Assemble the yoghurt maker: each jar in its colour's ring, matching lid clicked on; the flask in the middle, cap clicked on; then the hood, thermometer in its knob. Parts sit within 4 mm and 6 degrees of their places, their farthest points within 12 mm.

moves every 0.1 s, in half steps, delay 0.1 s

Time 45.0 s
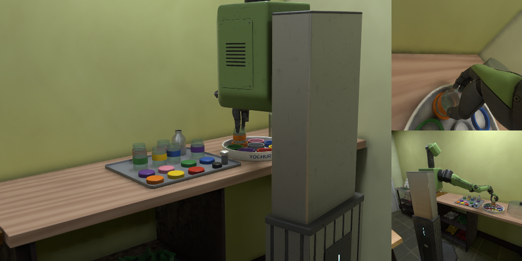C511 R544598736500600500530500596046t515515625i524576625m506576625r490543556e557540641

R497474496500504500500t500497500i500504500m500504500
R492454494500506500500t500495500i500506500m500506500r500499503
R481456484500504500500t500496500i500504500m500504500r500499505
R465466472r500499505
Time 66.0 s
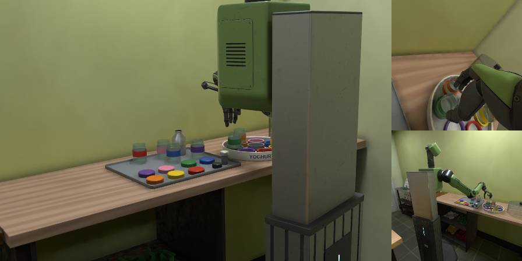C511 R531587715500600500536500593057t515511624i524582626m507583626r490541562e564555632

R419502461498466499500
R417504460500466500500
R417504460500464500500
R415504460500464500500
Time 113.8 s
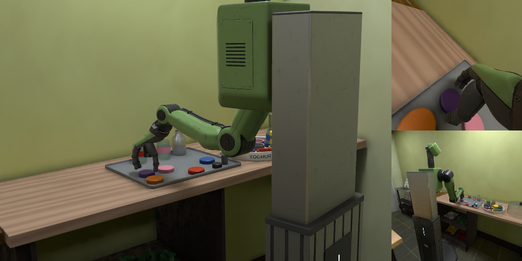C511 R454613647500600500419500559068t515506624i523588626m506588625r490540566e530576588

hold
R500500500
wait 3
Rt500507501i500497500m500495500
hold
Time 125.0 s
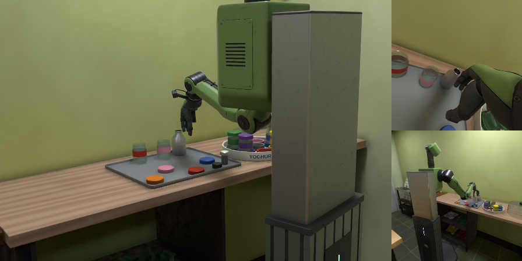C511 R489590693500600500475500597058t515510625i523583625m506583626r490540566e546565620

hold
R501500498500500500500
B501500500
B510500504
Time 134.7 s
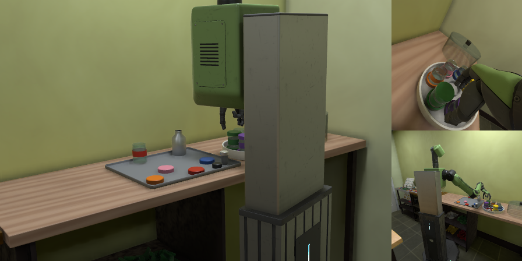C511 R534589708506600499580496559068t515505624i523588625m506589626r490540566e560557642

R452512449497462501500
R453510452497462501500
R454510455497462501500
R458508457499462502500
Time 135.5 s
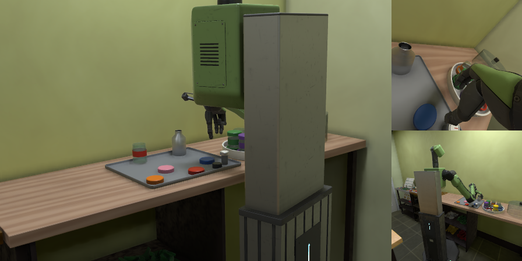C511 R515593687505600500532498595068t515505624i523588625m506589626r490540566e566568628

R458508455499464502500
R458508455497464501500
R458510455497462501500
R457510454499462502500
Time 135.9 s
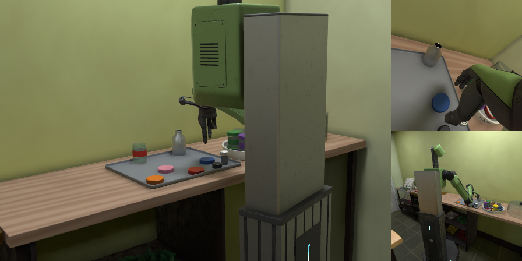C511 R507595679504600500508499600068t515505624i523588625m506589626r490540566e566572623

R456510451499462502500
R455508448499464502500
R453510447497464501500
R452510447497462501500
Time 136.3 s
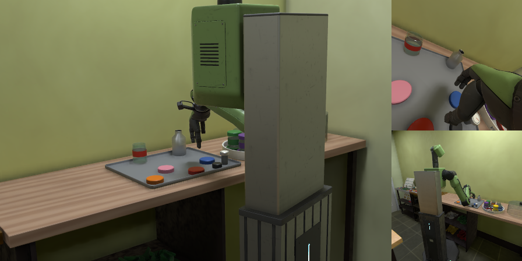C511 R498596668503600501480500598068t515505624i523588625m506589626r490540566e564577615

R451510444499462502500
R450510441499462502500
R448510440499462502500
R446512439499464502500
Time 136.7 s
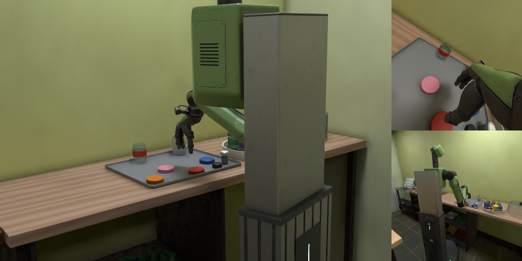C511 R487599656502600501453500588068t515505624i523588625m506589626r490540566e558582605

R445512438499464502500
R442512435499462502500
R441514432497462501500
R441516432497462501500
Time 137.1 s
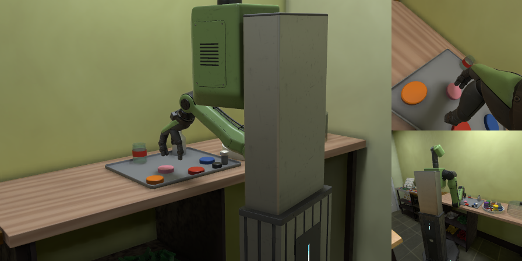C511 R476601643501600501430500572068t515505624i523588625m506589626r490540566e548586591

R440516434499464502500
R449516443499470502500
R463516455499478502500
R479510475499488502500
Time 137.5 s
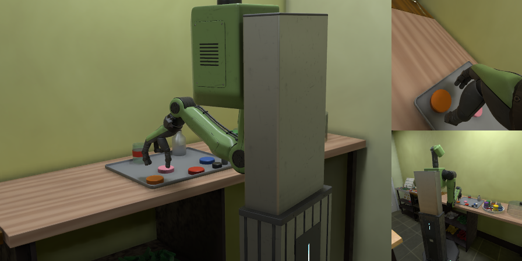C511 R464605629500600500414500551068t515505624i523588625m506589626r490540566e536586575

hold
hold
hold
R501526498
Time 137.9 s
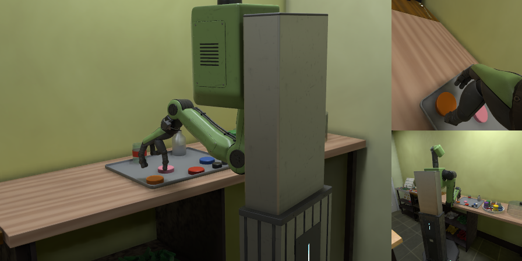C511 R463605628500600500413500550068t515505624i523588625m506589626r490540566e535586574

R501550498500502500500
R503554499
R502540501500502500500
R502522501
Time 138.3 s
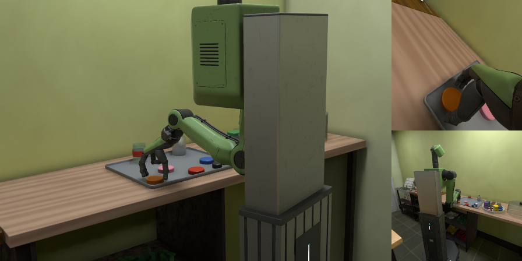C511 R463615628500600500414500551068t515505624i523588625m506589626r490540566e538586573

hold
R500500500
hold
Rt500504500i500496500m500496500
Rt500505500i500495500m500495500
Ri500495500m500495500
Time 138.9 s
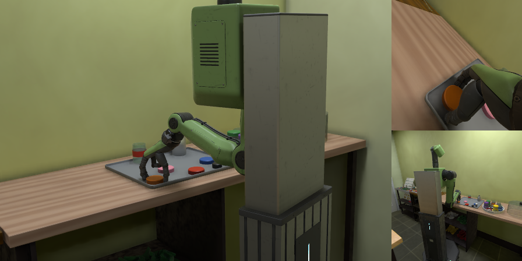C511 R463616628500600500414500551067t516506624i523587625m506588626r490540566e539586572

Rt499505500i500495500m500495500
Rt499504500i500495500m500495500
Rt500504500i500495500m500495500
Rt500501500i500499500m500499500
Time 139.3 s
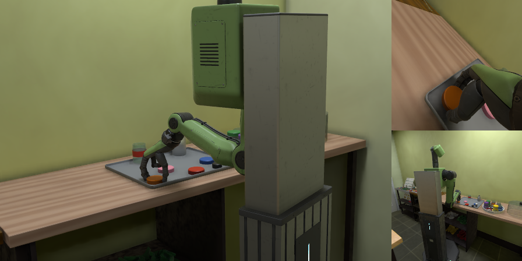C511 R463616628500600500414500551056t515510624i524581625m506581626r490540566e539586572

Rt501509500i500497500m500496499r500500499
Rt501518498i499493499m500493498r500500497
Rt502524497i499490499m500490497
R502498501500502500500t501522497i499489499r500500497
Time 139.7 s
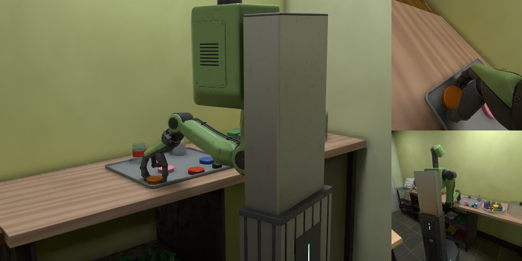C511 R463616628500600500414500551054t515512625i524581625m506580625r490540564e539586572

R506488510500504500500t501523496i499488498m500488497r500500497
R515478522500510500500
R531474544500520500500r500500497
R548474562501530498500
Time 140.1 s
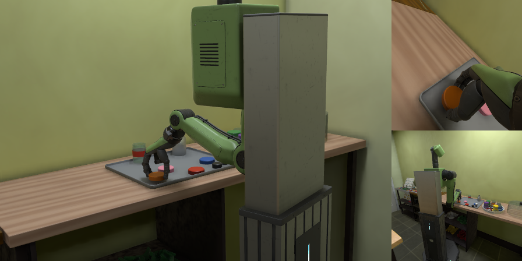C511 R467612633500600500419500558053t515512624i524580625m506580625r490540560e541587577

R556474573501534498500i499488499r500501497
R557476576501538498500
R556478573501538498500
R554480572501538498500r500501498
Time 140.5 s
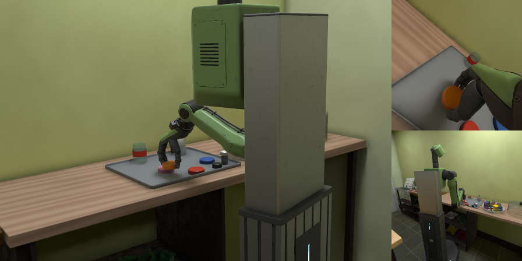C511 R477608647501600500435501576053t515512624i524580625m506580625r490541558e549586589

R553482570501538498500
R551482569501538498500
R549482565503538499500
R548482562503538499500
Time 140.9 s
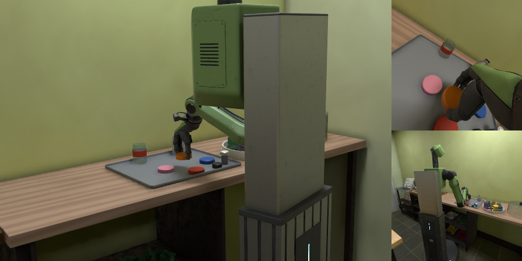C511 R488604662502600500459501591053t515512624i524580625m506580625r490542556e557582603

R547484560501538498500
R546484559501536498500
R544484558501536498500
R542484557501538498500
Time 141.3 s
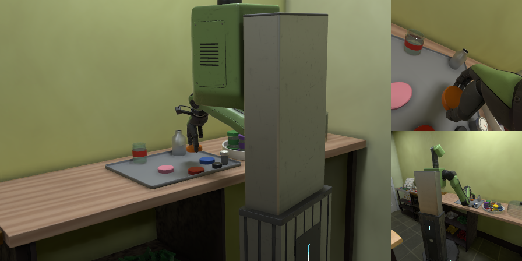C511 R498601674503600500485500599053t515512624i524580625m506580625r490542556e562577615

R541484554501538498500
R540484551501538498500
R540484551503538499500
R542486552503538499500
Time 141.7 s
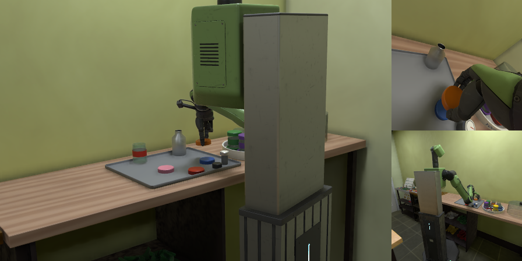C511 R506598686503600499514500599053t515512624i524580625m506580625r490542556e562572623

R540486551501536498500
R540484551501536498500
R542484552503538499500
R542486552502538501500
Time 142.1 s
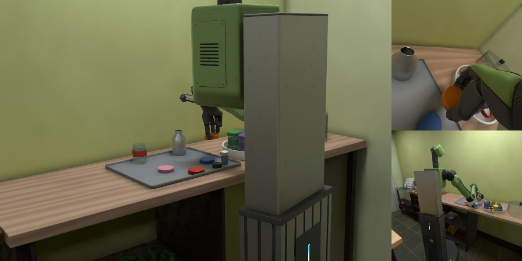C511 R516594698503600499544499590053t515512624i524580625m506580625r490542556e561566633

R543484555500538500500
R546484559500538500500
R552482564503538499500
R558480570502536501500
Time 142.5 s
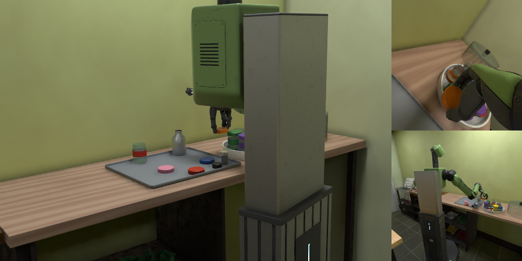C511 R524592709503600498565499576053t515512624i524580625m506580625r490542556e558561638

R563478577502532501500
R565478581501526503500
R562488579503514504500
R556502569
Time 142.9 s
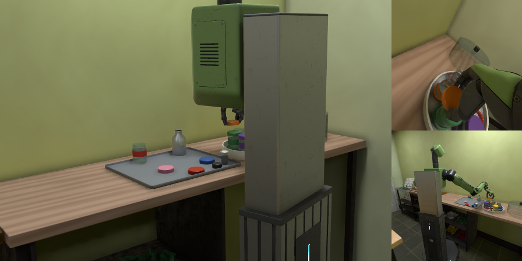C511 R537588727501600498580500560053t515512624i524580625m506580625r490542556e555551647

R541520547504496502500
R521532525504494502500
R506526510503494499500
hold
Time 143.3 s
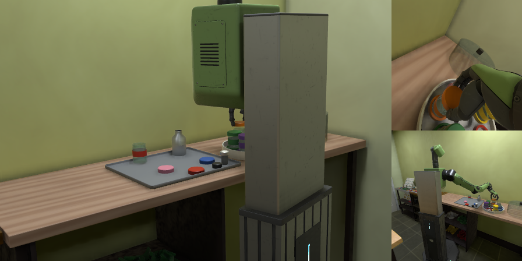C511 R544593736500600500579500561053t515512624i524580625m506580625r490542556e553546651

hold
hold
R499506497500500500500
R499514497
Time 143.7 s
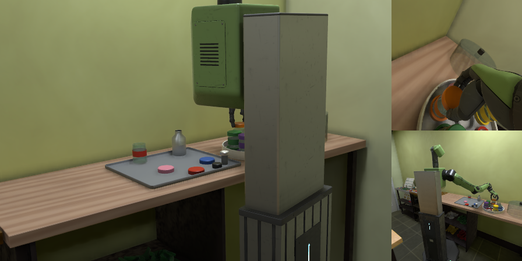C511 R544593736500600500579500562053t515512624i524580625m506580625r490542556e553547651

R499518497500498500500
R498516499
R498508499500498500500
hold
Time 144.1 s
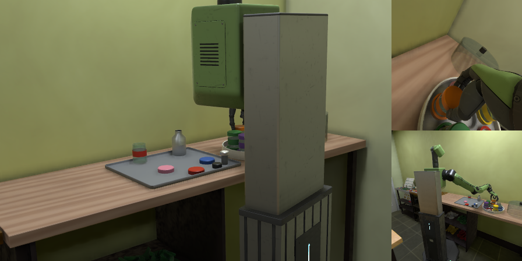C511 R544596735500600500578500562053t515512624i524580625m506580625r490542556e553548650

R500500500
hold
Rt501517498i499491499m500492499r500501500
Rt500506500i500497500m500497500
R500502500t500499500i500501500m500501500r500499500
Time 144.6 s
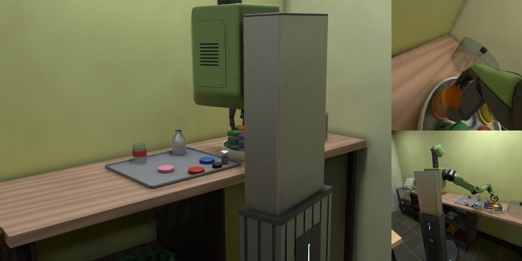C511 R544597735500600500578500563053t515512624i524580625m506580625r490543556e553548650

R498502499500498500500t500498500i500502500m500502500r500499500
R498498499t500497500i500503500m500503500
R498482499500502500500t500496500i500504500m500504500
R501468498500506500500t500495500i500506500m500506500r500499504
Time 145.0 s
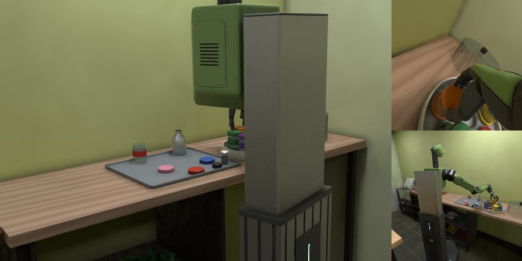C511 R544596735500600500578500563060t515508625i524584625m506584626r490542556e553548650

R500474500t500497500i500504500r500499505
R500490500500502500500r500499505
Rr500499506
hold
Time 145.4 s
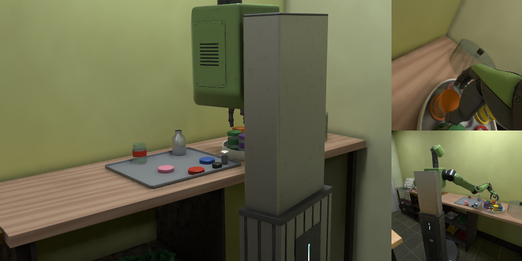C511 R544592735500600500579500561068t515505625i524588625m506588626r490541561e553547651

Rr500500504
hold
Rt500508500i500492500m500492500
Rt500511500i500488500m500488500
Rt500511500i500489500m500488500
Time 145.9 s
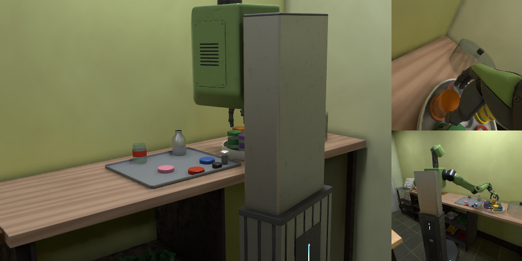C511 R544592735500600500579500561065t515507625i524586626m506587626r490540566e553547651

Rt500510500i500488500m500488500
Rt500510500i500488500m500487500
Rt500510500i500494500m500494500
Rt500509500i500494500m500494500
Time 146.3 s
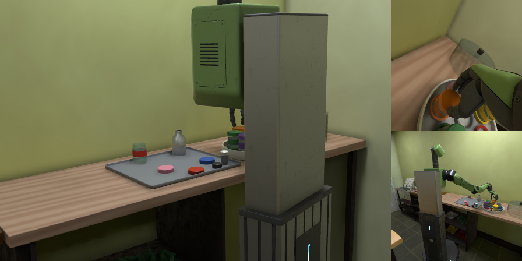C511 R544592735500600500579500561031t515522625i524568626m506568626r490540566e553547651

Rt500504499i499496499m500496499
Rt500502500i500497500m500497500
Rt500505499i500497499m500497499
R498504499t501512497i499495499m500495498r500500497
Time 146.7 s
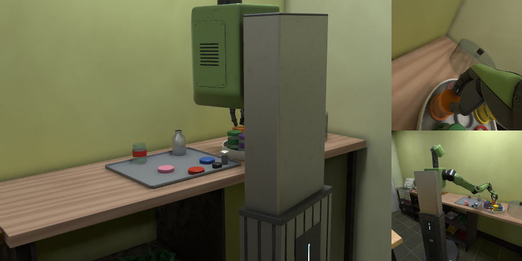C511 R544592735500600500579500561021t515528624i523564625m506564625r490540566e553547651

R498514499500498500500t500501500i500501500m500501500r499500500
R499522497500496500500i500502501r500500501
R498524499500496500500
R498530499500496500500t500495501
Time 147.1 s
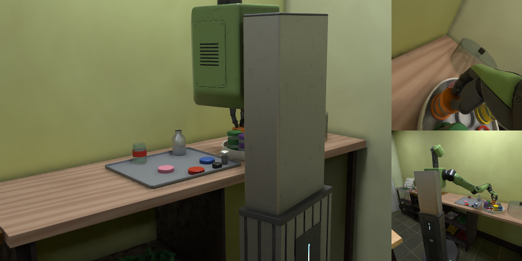C511 R544594735500600500578500562014t515534623i523562625m506563625r490540565e554547650

R498542499498494499500t499494502i501503501
R498544499t499493502m500502501
Rt499492502i501504501
R500546500t499491502m500503502
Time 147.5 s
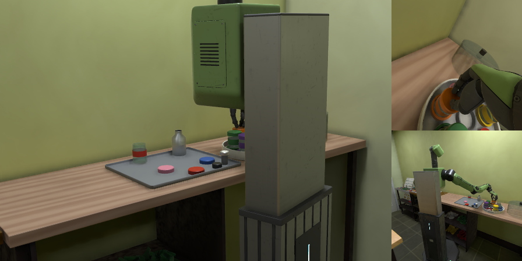C511 R544595735499600502576499564013t516534623i523562625m506563624r490540566e554548650

Rt499490502i501505501
Rt499489502i502505501
R501530498494502499500t499479502i502515501m501514502
R501502498494508499500t500467501i502522501m501524502
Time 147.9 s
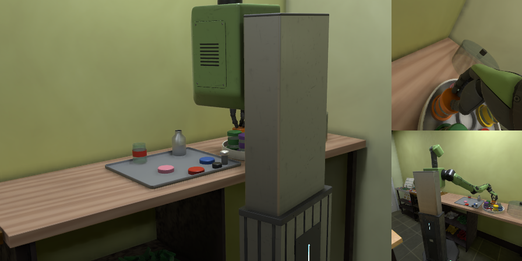C511 R544595735499600502577499564015t515533623i524563625m506563624r490540566e553547650

R495482493496508498500t500456499i502534499m501535500
R488470484498506499500t500466497i499526498m500529498
R469468465498500499500t500496499i498507499m500509498
R446480441499494497500t500511501i498495501m499495500
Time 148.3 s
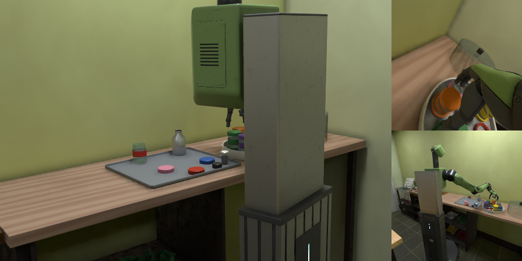C511 R542591733500600499580500561091t515491623i525597624m507598624r490540566e554548650

R429500425499482497500i500492501m500491501
R426510423499472497500t500507501i500495501m500494501
R428514427498466499500i500498500
R434512433498462499500
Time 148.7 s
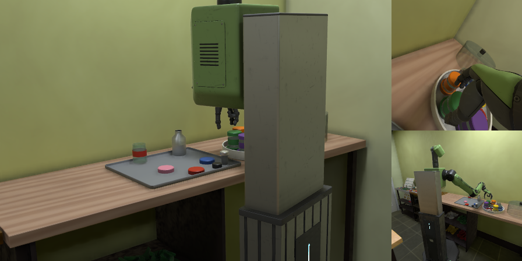C511 R527591718502600500569499572070t515504624i524589625m506589625r490540566e556555644

R438512439498462499500t500501500m500499500
R441512445497462501500
R444514447497462501500
R448514449500460500500
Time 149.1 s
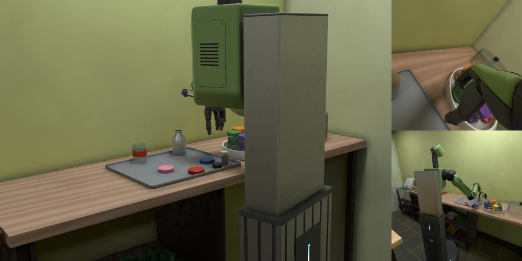C511 R514593704502600499543500590068t515506625i524588625m506588625r490540566e558565635

R448512449500460500500
R449512447499462502500
R449514447499462502500
R448514449499462502500
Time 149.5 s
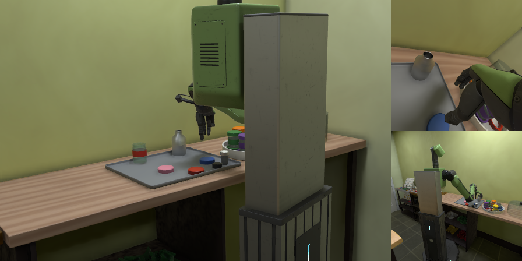C511 R505595694502600500518500598068t515506625i524588625m506588625r490540566e558569630

R446512448499462502500
R447514446497462501500
R446514444498462499500
R445514443499462502500
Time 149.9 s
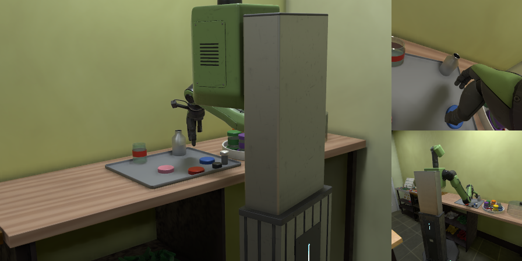C511 R492598681502600500486500599068t515506625i524588625m506588625r490540566e555576620

R446514441499462502500
R444516440499462502500
R440516438499462502500
R438518437499462502500
